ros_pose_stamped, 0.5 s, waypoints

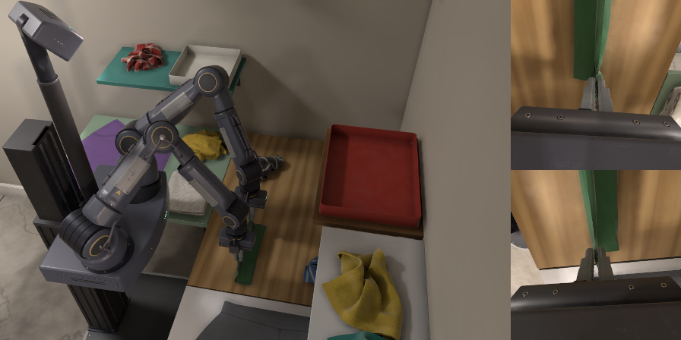R 448 -28 849, 0 0 -100, 100 -6 0, 6. L 457 155 848, -1 0 -100, -100 6 1, 2. Base. Camera 681 -927 2154, -13 70 -70, 99 16 -2
right_pose: {position: {x: 0.4476, y: -0.0281, z: 0.8489}, orientation: {x: -0.727, y: -0.687, z: 0.001, w: 0.001}}
right_gripper: {position: 0.0061}
left_pose: {position: {x: 0.4570, y: 0.1545, z: 0.8484}, orientation: {x: 0.686, y: -0.727, z: -0.003, w: 0.001}}
left_gripper: {position: 0.0020}
base: {forward: 0.0000, left: 0.0000, turn_left: 0.000}

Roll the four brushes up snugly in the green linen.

right_pose: {position: {x: 0.4541, y: -0.0290, z: 0.8579}, orientation: {x: -0.727, y: -0.687, z: 0.001, w: 0.001}}
right_gripper: {position: 0.0062}
left_pose: {position: {x: 0.4633, y: 0.1537, z: 0.8571}, orientation: {x: 0.686, y: -0.727, z: 0.001, w: 0.000}}
left_gripper: {position: 0.0038}
base: {forward: -0.0001, left: 0.0000, turn_left: 0.000}
